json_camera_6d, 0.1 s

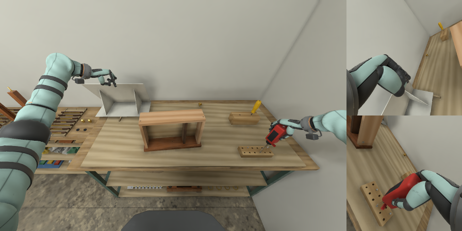R 504 90 584, -3 74 68, -35 -64 68, 35, tips 16 15 104, 20 63 105, 3 63 105. L -302 -155 618, 30 57 76, -66 70 -26, 0, tips 18 -37 68, 15 -40 105, 5 -37 63. Base. Head 0 42. Camera 683, 0 -73 -68
{"right": {"position": [0.504, 0.090, 0.584], "rotation": [-0.938, 0.210, -0.277, -0.346, -0.643, 0.683], "gripper": 0.035, "thumb": [0.016, 0.015, 0.104], "index": [0.020, 0.063, 0.105], "middle": [0.003, 0.063, 0.105]}, "left": {"position": [-0.302, -0.155, 0.618], "rotation": [0.687, 0.427, -0.588, -0.662, 0.701, -0.264], "gripper": 0.000, "thumb": [0.018, -0.037, 0.068], "index": [0.015, -0.040, 0.105], "middle": [0.005, -0.037, 0.063]}, "base": [0.000, 0.000, 0.000], "head": [-0.001, 0.732]}

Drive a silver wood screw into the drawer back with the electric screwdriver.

{"right": {"position": [0.504, 0.087, 0.581], "rotation": [-0.937, 0.204, -0.282, -0.345, -0.645, 0.682], "gripper": 0.020, "thumb": [0.021, 0.061, 0.081], "index": [0.017, 0.035, 0.095], "middle": [0.003, 0.043, 0.097]}, "left": {"position": [-0.303, -0.155, 0.618], "rotation": [0.687, 0.427, -0.588, -0.662, 0.702, -0.263], "gripper": 0.000, "thumb": [0.018, -0.037, 0.067], "index": [0.015, -0.040, 0.105], "middle": [0.005, -0.037, 0.063]}, "base": [0.000, 0.000, 0.000], "head": [-0.001, 0.732]}
